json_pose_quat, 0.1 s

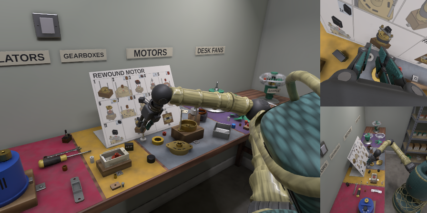R 655 -443 91, 52 -19 -83, -35 -94 0, 23. Camera 175 270 518, 45 -82 -35, -87 -49 2
{"arm": {"position": [0.655, -0.443, 0.091], "rotation": [0.050, 0.942, -0.170, 0.283], "gripper": 0.023}}

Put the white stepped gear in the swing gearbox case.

{"arm": {"position": [0.661, -0.443, 0.075]}}
